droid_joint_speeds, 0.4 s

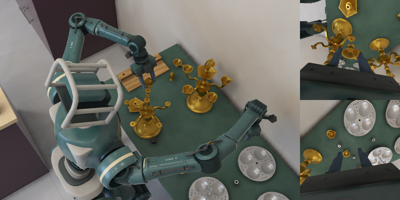R joints 111 33 -124 55 -63 84 -144, 598 -324 986, -1 -1 -100, -36 -93 1, 46. L joints 101 53 -90 119 110 -72 -22, 389 116 1011, 0 -41 -91, 100 5 -2, 46. Torso joints 359. Base. Camera -124 -665 2403, 29 43 -86, 83 -56 0

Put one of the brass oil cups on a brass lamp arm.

[0.00, 0.00, 0.00, 0.00, 0.00, 0.00, 0.00, 0.58, -0.04, 0.01, -0.02, 0.02, -0.04, 0.03, 0.00, 0.62, 0.000, 0.000, 0.000, 0.000]
